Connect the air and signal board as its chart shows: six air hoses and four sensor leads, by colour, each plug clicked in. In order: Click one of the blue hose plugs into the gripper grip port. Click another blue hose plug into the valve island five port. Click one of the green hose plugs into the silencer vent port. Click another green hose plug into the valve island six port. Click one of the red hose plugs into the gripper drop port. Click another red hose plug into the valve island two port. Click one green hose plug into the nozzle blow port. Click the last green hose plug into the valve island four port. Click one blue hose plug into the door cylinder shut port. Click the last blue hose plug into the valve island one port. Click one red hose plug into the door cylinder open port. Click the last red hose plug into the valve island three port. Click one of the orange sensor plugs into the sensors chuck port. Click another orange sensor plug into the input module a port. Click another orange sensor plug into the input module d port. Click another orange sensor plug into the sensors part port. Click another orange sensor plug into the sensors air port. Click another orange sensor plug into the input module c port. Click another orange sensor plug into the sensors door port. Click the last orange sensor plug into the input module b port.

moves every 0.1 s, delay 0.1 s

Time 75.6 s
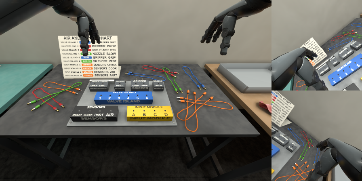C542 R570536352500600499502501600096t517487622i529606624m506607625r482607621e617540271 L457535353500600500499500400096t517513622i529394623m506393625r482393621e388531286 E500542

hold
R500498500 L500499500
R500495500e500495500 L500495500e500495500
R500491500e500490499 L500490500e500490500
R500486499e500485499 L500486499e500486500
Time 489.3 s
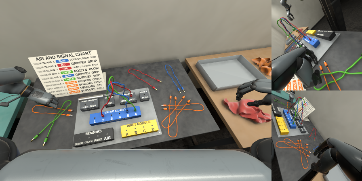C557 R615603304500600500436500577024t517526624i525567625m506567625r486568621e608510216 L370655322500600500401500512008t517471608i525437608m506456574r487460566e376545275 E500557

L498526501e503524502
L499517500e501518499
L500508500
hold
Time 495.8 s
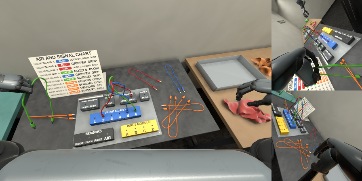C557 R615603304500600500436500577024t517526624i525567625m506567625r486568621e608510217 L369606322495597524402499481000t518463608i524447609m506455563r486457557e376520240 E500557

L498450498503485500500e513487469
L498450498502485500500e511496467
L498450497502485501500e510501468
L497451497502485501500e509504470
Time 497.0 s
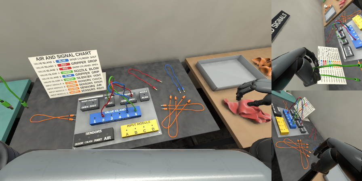C557 R615603304500600500436500577024t517526624i525567625m506567625r486568621e608510216 L366553319477594525426500433000t518463608i524447609m506455563r486457557e386519212 E500557

Le500501500
L500500500
hold
hold
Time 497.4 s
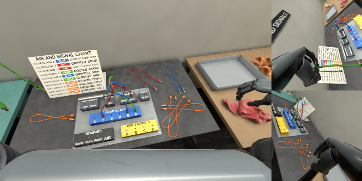C557 R615603304500600500436500577024t517526624i525567625m506567625r486568621e608510216 L366551319477594525427500432000t518463608i524447609m506455563r486457557e386519211 E500557

hold
hold
hold
hold
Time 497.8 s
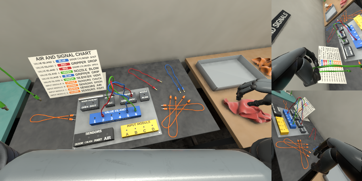C557 R615603304500600500436500577024t517526624i525567625m506567625r486568621e608510216 L366551319477594525427500432000t518463608i524447609m506455563r486457557e386519212 E500557

hold
hold
hold
hold
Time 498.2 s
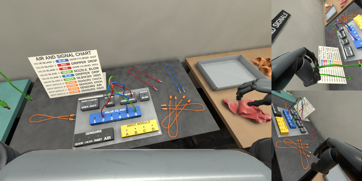C557 R615603304500600500436500577024t517526624i525567625m506567625r486568621e608510216 L366551319477594525427500432000t518463608i524447609m506455563r486457557e386519212 E500557

hold
hold
hold
hold
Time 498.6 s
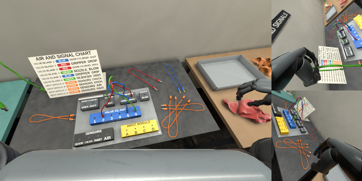C557 R615603304500600500436500577024t517526624i525567625m506567625r486568621e608510216 L366551319477594525427500432000t518463608i524447609m506455563r486457557e386519212 E500557

B494500500
B482500500
B467500500
B455500500
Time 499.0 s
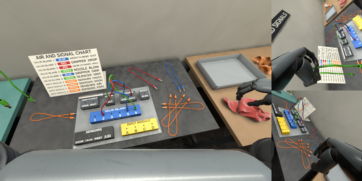C558 R615603304500600499436501577024t517526624i525567625m506567625r486568621e608510216 L366552319477594524427500432000t518463608i524447609m506455563r486457557e386519211 E500557

B446500500
B442500501
B442500501
B448500500
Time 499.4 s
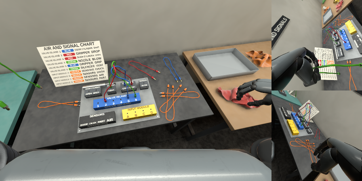C557 R615603304500600500436500577024t517526624i525567625m506567625r486568621e608510221 L366551319477594525427500432000t518463608i524447609m506455563r486457557e386519216 E500557

B456500500
B468500500
B482500500
hold
